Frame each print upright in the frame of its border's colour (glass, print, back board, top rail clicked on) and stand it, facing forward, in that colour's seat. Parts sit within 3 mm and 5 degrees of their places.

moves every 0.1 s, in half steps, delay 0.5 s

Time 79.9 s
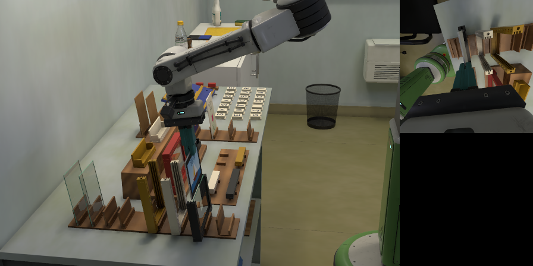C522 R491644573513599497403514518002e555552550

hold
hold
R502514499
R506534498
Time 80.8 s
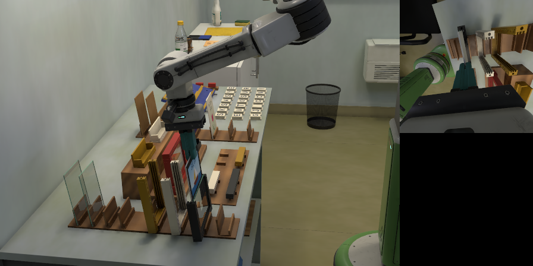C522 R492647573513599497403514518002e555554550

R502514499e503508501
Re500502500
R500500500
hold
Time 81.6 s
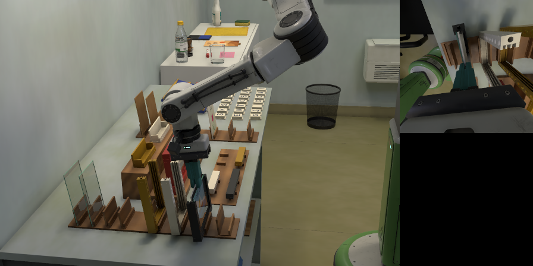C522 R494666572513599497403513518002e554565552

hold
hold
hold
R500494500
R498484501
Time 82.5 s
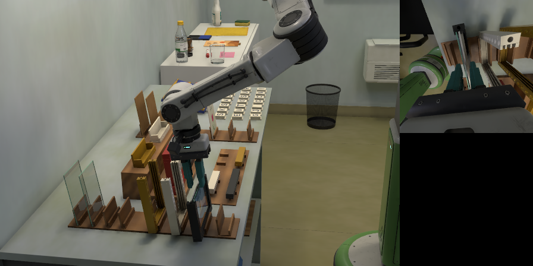C522 R494666572513599497403514518020e554565552

R480456589
R479466602
R480478610e429512510
R479484615e418518516
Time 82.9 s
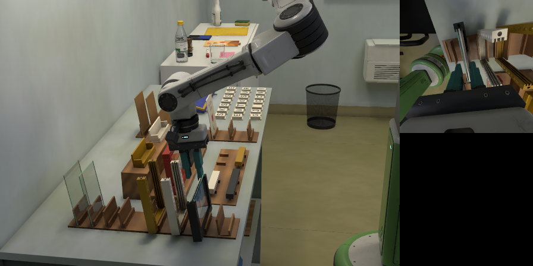C522 R493658574513599497402513518020e554562551

R479490615e414526522
R481494614e410534532
R481498614e406536540
R481500614e403536550
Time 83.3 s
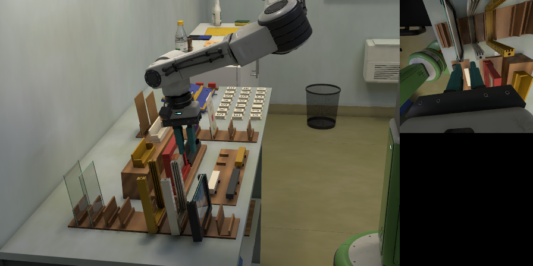C522 R488649593513599497402513518020e545559551

R481502614502500499500e406538557
R481502614
R483502613
R481502612
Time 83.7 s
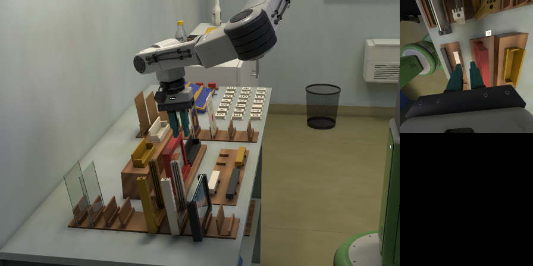C522 R484647618513599497403514518020e527565555

R481504612
R481504612500500500500
R481504614
R481506614e436518601
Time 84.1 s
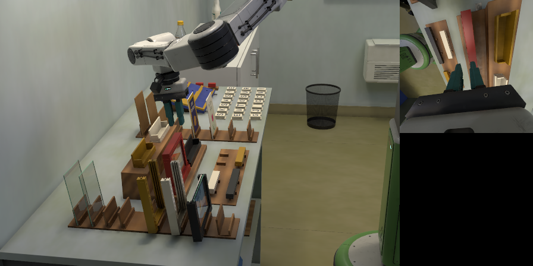C522 R479648642514599498403514518020e506572567

R481506614e443514603
R479506613e450510605
R479506613e460510607
R481508612e467508609
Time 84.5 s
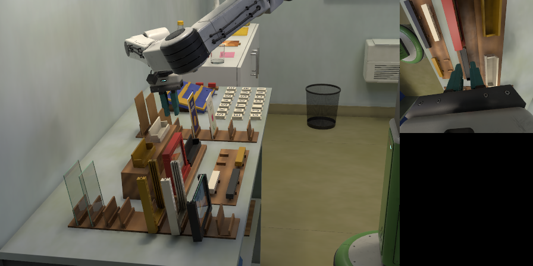C522 R475649666514599497403514518020e489580585

R481510612e474506611
R479512613e481504612
R479514613e488500614
R481518612502500499500e497500615
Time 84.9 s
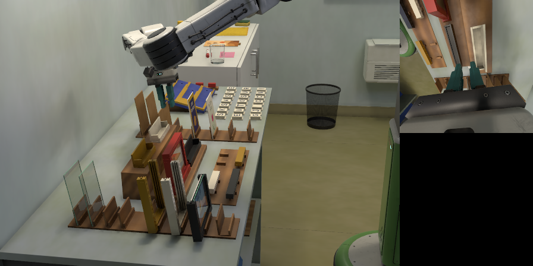C522 R470650690514599497403514518020e476583608

R482524610e505500614
R484532604e512500611
R487540589
R493544565
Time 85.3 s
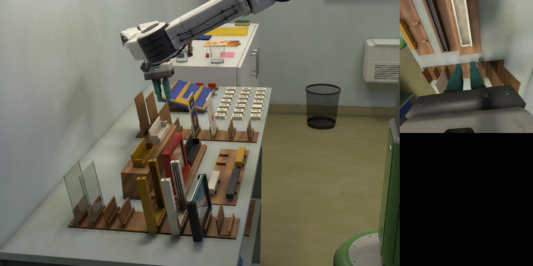C522 R466652714514599497403515518020e470584631

R495546538
R499544515
R501536502
R502526499
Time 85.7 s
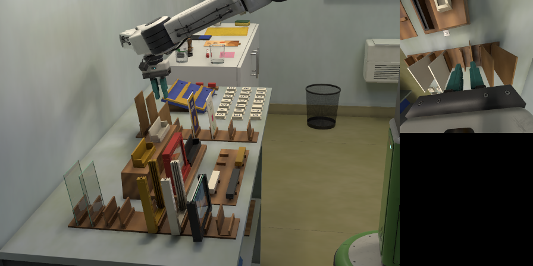C522 R463658737515599497403516518020e470584656

R502516499
R502508499
hold
hold
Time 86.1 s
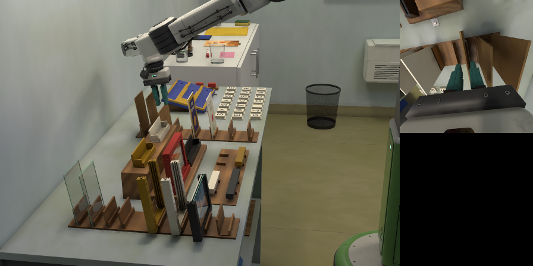C522 R462668744515599497403515518020e475587668

R500498500500500500496
hold
hold
R500500500
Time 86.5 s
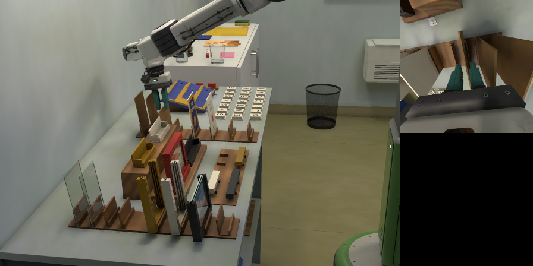C522 R463671744515599498403515518020e476589669

hold
R500500500500500500496
hold
R502500499500500500497
hold
R500498500500500500497
hold
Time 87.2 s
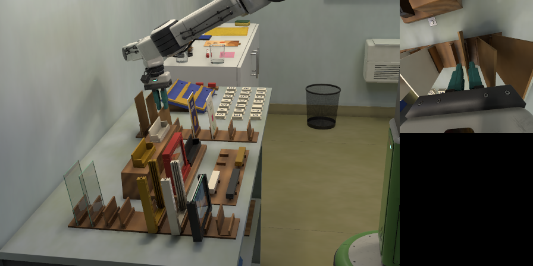C522 R463671744515599498403515518016e476589669

R500498500500500500497
hold
hold
R500498500500500500505
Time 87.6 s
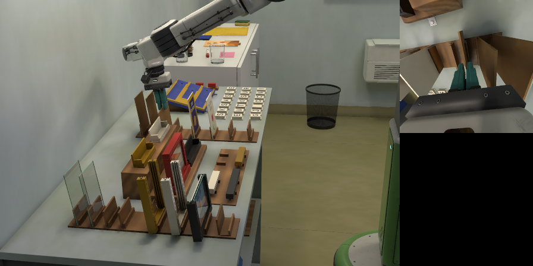C522 R463671744515599498403515518008e476589669

R498490501
R497476499
R497460497
R500448494
R503432480e474470465
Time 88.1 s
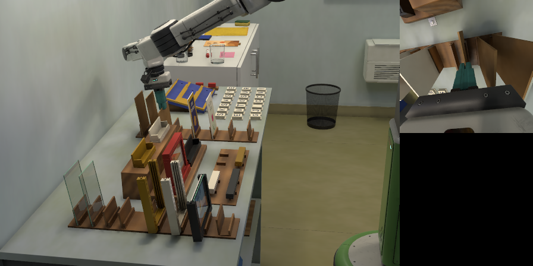C522 R463671744515599498403515518002e476589669

R508418460
R513416437
R517422421
R518434407e482480402
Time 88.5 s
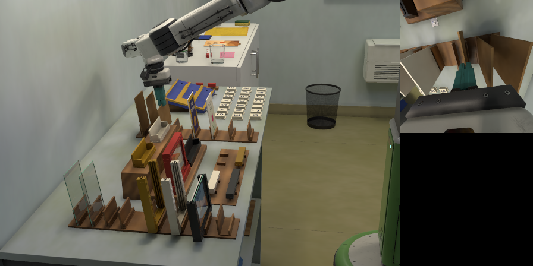C522 R462666743515599498403515518002e475588667

R517446399e489482397
R517456393e498488394
R518464390e508492392
R518472388e516492389
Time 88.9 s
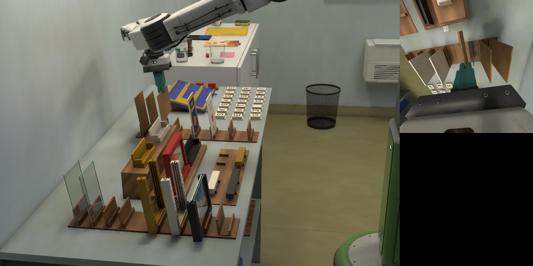C522 R464650736514599498403514518002e469582656

R517476387498500501500
R516480385
R514482385
R514484385
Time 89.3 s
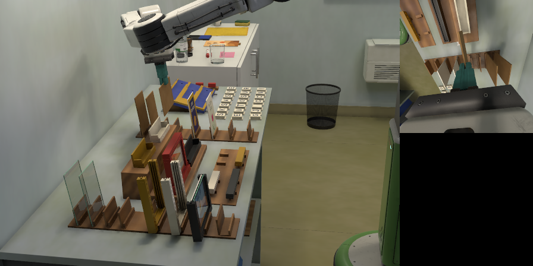C522 R467638715514599498403514518002e467578634

R516488385e555484391
R514490385e562480393
R514490384e570478398
R514490385
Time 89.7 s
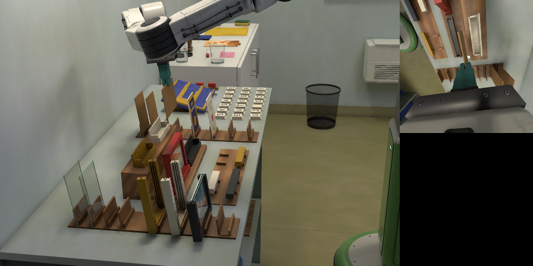C522 R471633692513599498402513518002e472577611

R514490385500500500500
R514492385
R514494385
R514494385
